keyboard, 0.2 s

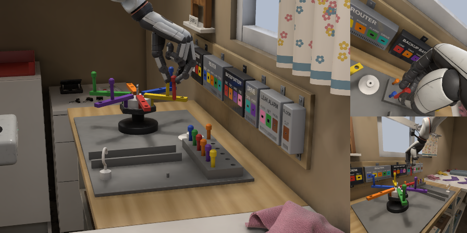R -8 358 1645, 2 100 -1, 100 -2 4, 7, tips 21 53 177, 33 79 178, 8 82 178, -15 61 79, -32 60 72. Base. Camera 583, 0 28 96, 100 0 0

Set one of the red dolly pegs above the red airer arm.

> a37 r17 w15 q7 x7
